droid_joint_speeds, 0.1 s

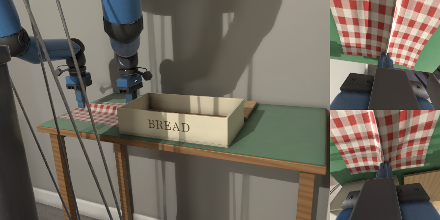R joints -33 23 57 -1 -79 -56, 487 45 786, 1 -1 -100, 100 -2 1, 4. L joints 9 10 75 0 -85 -100, 491 282 786, 1 0 -100, -100 2 -1, 3. Torso joints 759. Base. Camera -455 -566 1124, 85 43 -30, 44 -90 -6

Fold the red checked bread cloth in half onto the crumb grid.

[-0.06, -0.25, 0.90, -0.10, -0.48, 0.05, 0.93, 0.03, -0.23, 0.80, 0.04, -0.31, -0.02, 0.94, 0.000, 0.000, 0.000, 0.00]
